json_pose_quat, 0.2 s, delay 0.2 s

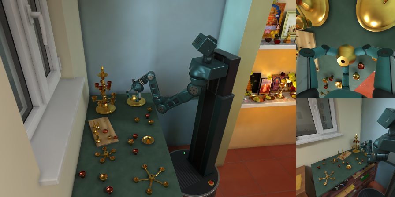R 383 -364 136, 24 -10 -96, -86 44 -26, 47, tips 0 -31 138, 28 16 138, -28 16 138. Base. Camera 980 967 1019, -41 -75 -51, -89 46 3
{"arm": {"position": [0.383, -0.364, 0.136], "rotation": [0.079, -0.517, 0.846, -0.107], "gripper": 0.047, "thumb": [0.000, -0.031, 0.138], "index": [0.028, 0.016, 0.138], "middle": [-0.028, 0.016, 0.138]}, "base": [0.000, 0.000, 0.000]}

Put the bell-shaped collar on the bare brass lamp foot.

{"arm": {"position": [0.326, -0.445, 0.158], "rotation": [0.068, -0.455, 0.881, -0.111], "gripper": 0.032, "thumb": [0.000, -0.012, 0.126], "index": [0.001, 0.001, 0.119], "middle": [-0.001, 0.001, 0.120]}}
